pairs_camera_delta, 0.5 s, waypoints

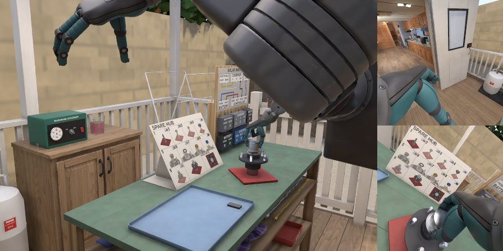R 307 89 1468, -1 98 21, -82 -13 56, 43, tips 15 18 124, 24 76 125, 6 76 125, -11 43 55. L -174 -131 578, -30 77 56, 85 -5 52, 96, tips 15 12 123, 21 -106 124, 4 -106 125, -13 -107 122. Base. Camera 1421, 2 -98 -21

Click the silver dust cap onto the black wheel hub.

R: position x=+0 y=+15 z=+3 rotation rx=+0.0 ry=+0.0 rz=+0.1 grip=-14 thumb thumb_x=+3 thumb_y=+36 thumb_z=-11 index index_x=-2 index_y=-21 index_z=-5 middle middle_x=+0 middle_y=-19 middle_z=-6 ring ring_x=+0 ring_y=+0 ring_z=+0 | L: position x=+0 y=+0 z=+0 | base forward=+0 left=+0 turn_left=+0.0
